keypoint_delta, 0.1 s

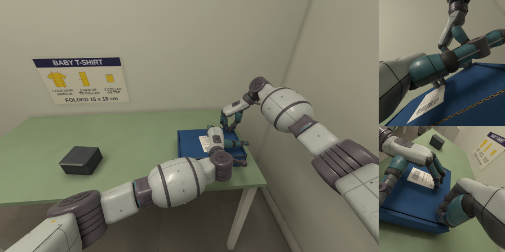R 212 508 705, 0 100 0, -99 0 10, 0, tips 20 51 152, 30 63 154, 5 62 153. L 116 525 644, -6 69 72, 5 72 -69, 33, tips 156 -24 52, 30 -77 155, 6 -78 154. Base. Head -5 35. Camera 1382, 0 57 82, 100 0 0

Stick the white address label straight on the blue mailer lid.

R500508501500500500500500500t503512495i500491496m500498499 L499505505499499502500506496t500500500i500501500m500501500 B500500500
